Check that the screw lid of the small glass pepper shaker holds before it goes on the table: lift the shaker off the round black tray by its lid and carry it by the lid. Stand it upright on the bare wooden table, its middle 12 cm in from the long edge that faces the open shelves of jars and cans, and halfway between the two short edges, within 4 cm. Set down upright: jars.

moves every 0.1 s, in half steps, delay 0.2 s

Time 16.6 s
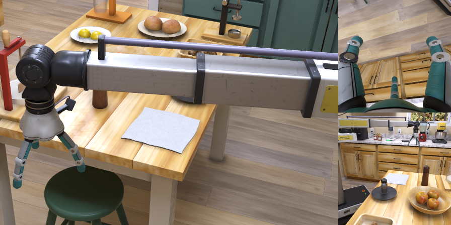C533 R440685477500600500545500411142t500418647i571541647m429541647e465623475

hold
R505500507500502500500t500504500i497498500m503498500
R512500519500504500500t500507500i494497500m506497500
R523500543500506500500t500510500i492495500m508495500
R533500564500510500500t500510500i491495500m509495500
R544500582500512500500t500508500i491495500m509495500
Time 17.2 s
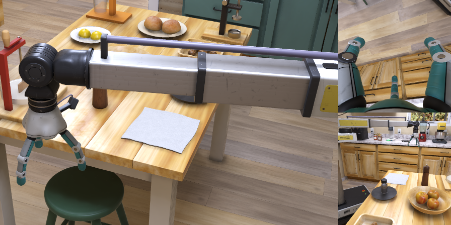C533 R442685482500600500542500409133t500426647i564537647m435537647e467623480

R552500591500514500500t500506500i491495500m509495500
R554500595500516500500t500505500i491495500m509495500
R554500597500516500500t500506500i491495500m509495500
R552500598500514500500t500507500i491495500m509495500
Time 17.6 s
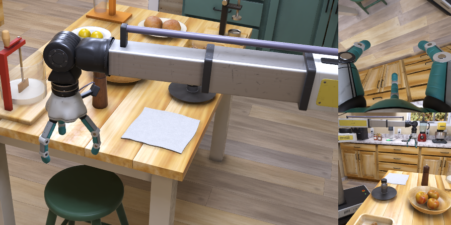C533 R451685499500600500534500406112t500434647i555532647m445532647e475623492

R552500598502514499500t500507500i491494500m509494500
R552500598502516499500t500508500i490494500m510494500
R554500597500516500500t500508500i492495500m508495500
R554500597500516500500t500508500i496498500m504498500
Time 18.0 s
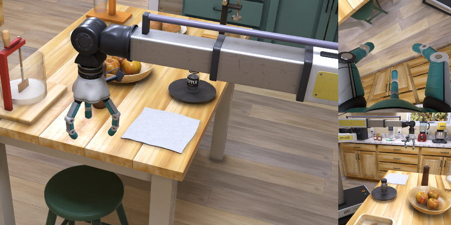C533 R464685523500600500521500402086t500444647i542524647m458524647e488623515

R554500597502516499500t500508500i497499500m503499500
R552500596502516499500t500504500
R552500596500514500500t500505500
R552500598500514500500t500503499i496498499m504498499
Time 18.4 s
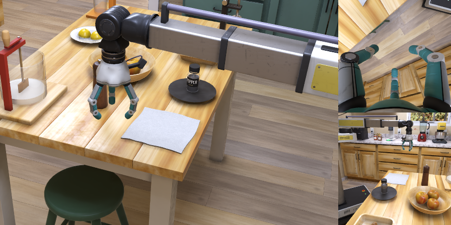C533 R476685544500600500510500400073t500454647i538522647m462522647e499623533

R554500597502516499500t500506499i492495498m508495498
R554500597502516499500t500501500i500499500m500499500
R554500597500516500500i503501500m497501500
R552500598499516498500
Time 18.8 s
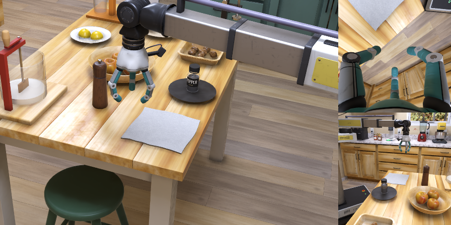C533 R486685562500600500499500400062t500458646i532519646m467519646e506623547

R552500598501514497500
R552500598502514499500i501501500m499501500
R554500595500516500500
R554500595500516500500
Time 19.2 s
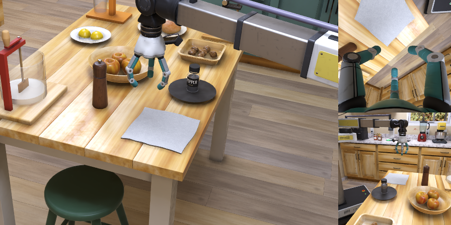C533 R499685587500600500487500401069t500457647i537521646m463521646e518623570

R552500598502516499500
R552500598502516499500
R552500598500516500500
R554500597500514500500
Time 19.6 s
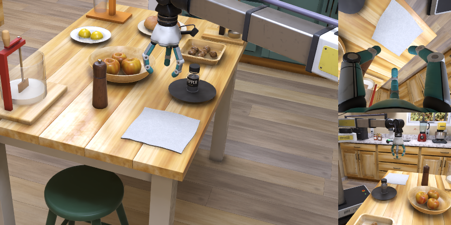C533 R510685608500600500475500403069t500457647i537521646m463521646e527623589

R554500597502514499500
R554500595502516499500
R552500598500516500500
R552500598500516500500
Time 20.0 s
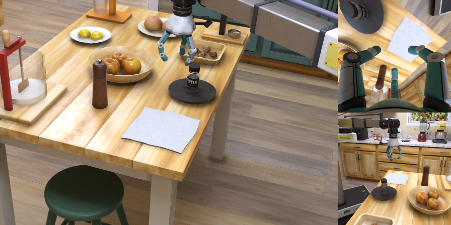C533 R522685629500600500464500407069t500457647i537521646m463521646e537623609

R552500598502516499500
R550500590502514499500
R547500583500512500500
R538500567500510500500
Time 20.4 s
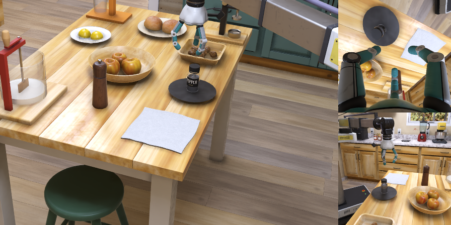C533 R532685648500600500454500411069t500457647i537521646m463521646e544623624

R526500546502508499500
R513500523
R503500507
R501500502
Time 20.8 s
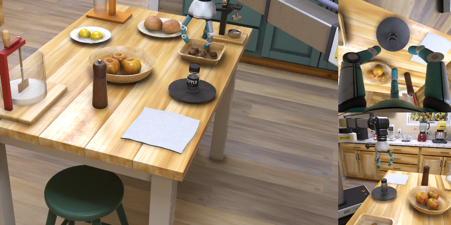C533 R539685660500600500448500414069t500457647i537521646m463521646e551623638

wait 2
R500504500
R500516500e499516503
R500530500e499530503
R499544498e498540501
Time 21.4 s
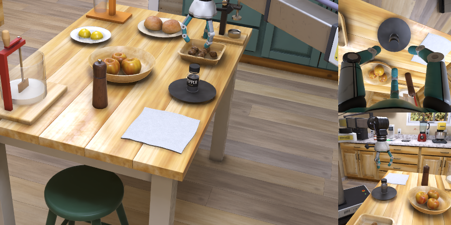C533 R539685661500600500448500414069t500457647i537521646m463521646e551625638

R499556498e498544501
R500558500e499544503
R500558500e499544503
R500558500e499544503
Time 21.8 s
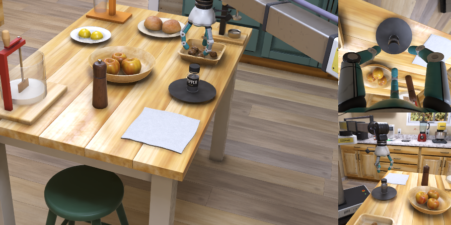C533 R539693661500600500448500414069t500457647i537521646m463521646e551631638

R500556500e499544503
R500556500e499544503
R500556500e499544503
R500550500e499544503
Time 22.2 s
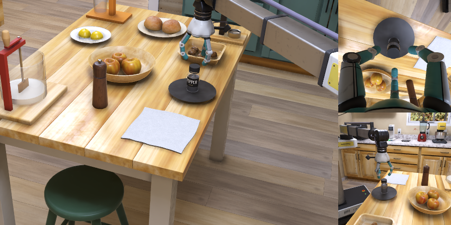C533 R539703661500600500448500414069t500457647i537521646m463521646e551641638

R500538500e499538503
R500520500e499520503
hold
hold
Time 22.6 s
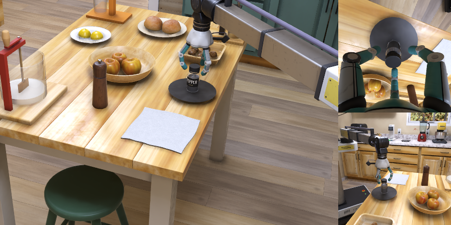C533 R539713661500600500448500414069t500457647i537521646m463521646e551651638

hold
hold
R496500501t500503500i498499500m502499500
R491500504t500505500i496498500m504498500
R490500506t500505500
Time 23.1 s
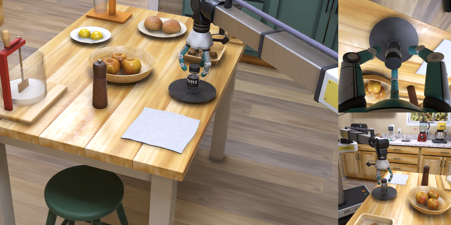C533 R539713661500600500448500414069t500457647i537521646m463521646e551651638

R490500506t500506500i496498500m504498500
Rt500506500i496498500m504498500
Rt500506500i496498500m504498500
Rt500506500i496498500m504498500
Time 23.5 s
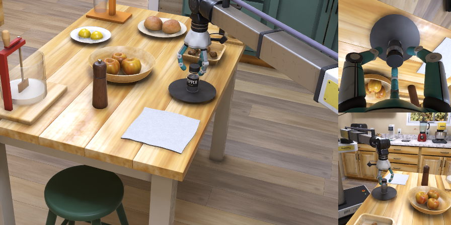C533 R537713662500600500448500414060t500463647i533519646m467519646e549652640

Rt500506500i496497500m504498500
Rt500506499i496498500m504498500
Rt500506499i496498500m504498500
Rt500505500i496498500m503497500
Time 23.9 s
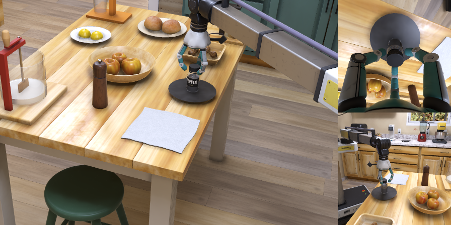C533 R537713662500600500448500414047t500471647i528517646m472517646e549652640

Rt500504500i496498500m503497500
Rt500504500i497497500m503498500
Rt500499500i501500500m504498500
Rm504498500
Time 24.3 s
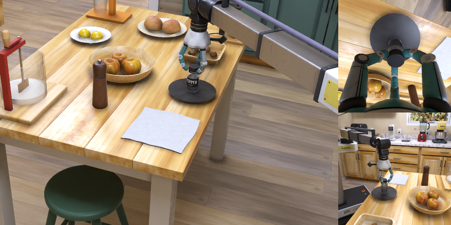C533 R537713662500600500448500414037t500477647i524515646m476514646e549652640

Rt500505498i494496498m504498498
Rt500513495i485491494m512494495
Rt500515494i481489492m516491492
R500498500
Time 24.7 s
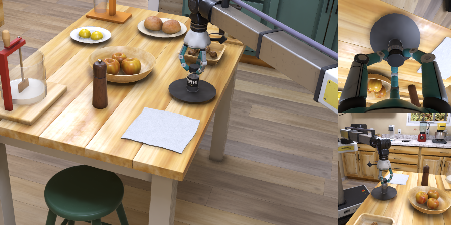C533 R537713662500600500448500414034t500477646i524514646m478512646e549652640

R500488500m516491492e499490503
R500472500e499474503
R500458500e499460503
R500450500e499456503
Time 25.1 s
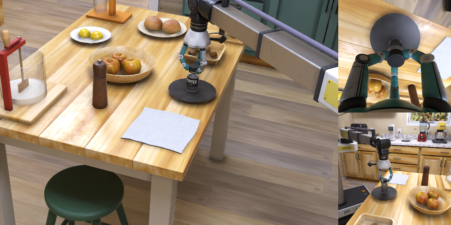C533 R537711662500600500448500414032t500478646i523514646m479512646e549649640

R500452500t500515493i480488490m518490491e499456503
R500462500t500517492i478487488m520489489e499464503
R500480500t500519491i476486487m523488487
hold
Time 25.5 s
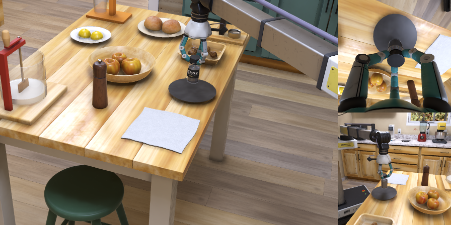C533 R537703662500600500448500414032t500478646i523514646m479512646e549641640

Rm522488488
hold
hold
R504500511500502500500
R508500527
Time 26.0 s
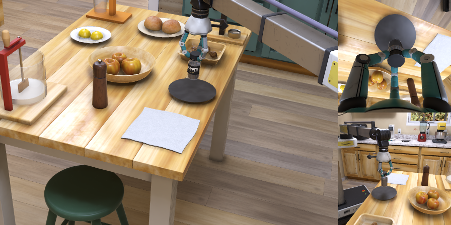C533 R537700662500600500448500414031t500479646i523514646m479512645e549639640

R515500550498504501500
R519500568500506500500
R523500577500506500500
R523500577500506500500
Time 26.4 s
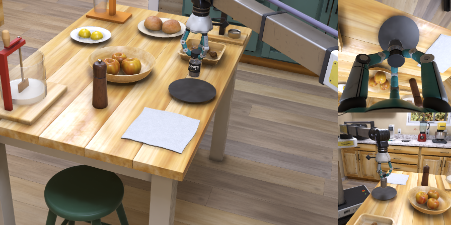C533 R538700668500600500447500415031t500479646i523514646m479512645e550639646

R525500576500508500500
R521500571
R516500554500504500500
R512500536502504499500
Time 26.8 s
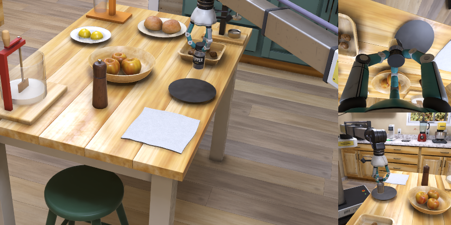C533 R543700685500600500443500418031t500479646i523514646m479512645e554639662

R506500517
hold
hold
hold
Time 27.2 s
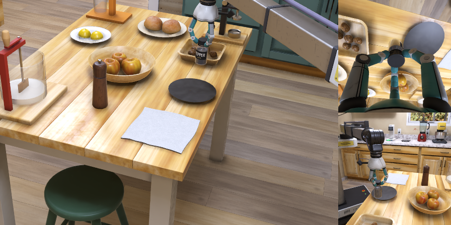C533 R546700694500600500441500420031t500479646i523514646m479512645e556639670

R498502501i475486486m523489488
R500516500e499516503
R499534498e501534502
R499548498e501544502
R500554500e501546502
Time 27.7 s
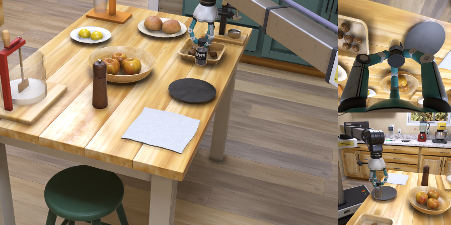C533 R546703694500600500441500420031t500479646i522514646m479512645e556643670

R500556500e501544502
R500554500e501544502
R500544500e501544502
R500526500e501528502
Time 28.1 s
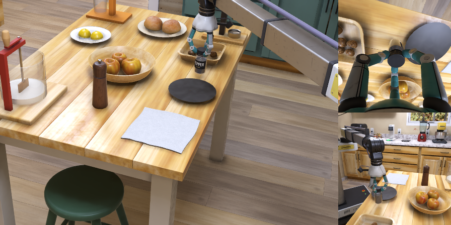C533 R546712694500600500441500420031t500479646i522514646m479512645e555650670

Re501510502
hold
hold
hold
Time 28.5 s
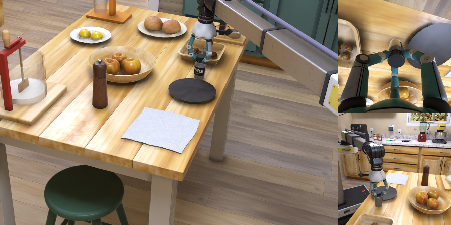C533 R546718694500600500441500420031t500479646i522514646m479512645e555656670

R500500500t500512495i483490492m515493493
Rt500503499i496498499m504498499
Rt500499500i501500500m499500500
hold
Rt500499500i500500499m500500499
Rm500501500
Rt500497500i503502500m497502500
Rt500490499i507504500m493504500
Rt500486500i510505501m490506501
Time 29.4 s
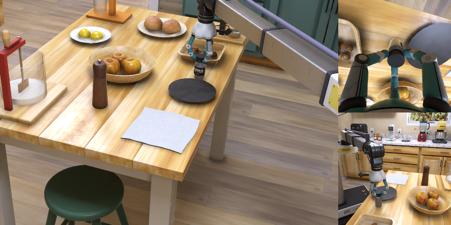C533 R546718694500600500441500420036t500476646i525515646m477513646e555656670

Rt500488500i509504500m491505500
Ri505502500m495503500
Ri501500500m498501500
hold
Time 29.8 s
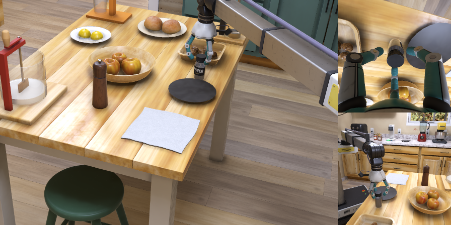C533 R546718694500600500441500420060t500462646i534520646m467519646e555656670

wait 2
R499490498e501490502
R499474498e501474502
R500458500e501462502
R500446500e501456502
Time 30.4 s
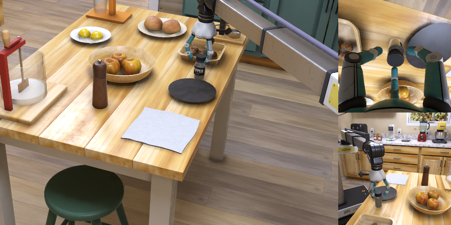C533 R546716694500600500441500420062t500461646i534520646m466519646e555655670

R500442500e501456502
R500442500e501456502
R500442500e501456502
R500442500e501456502
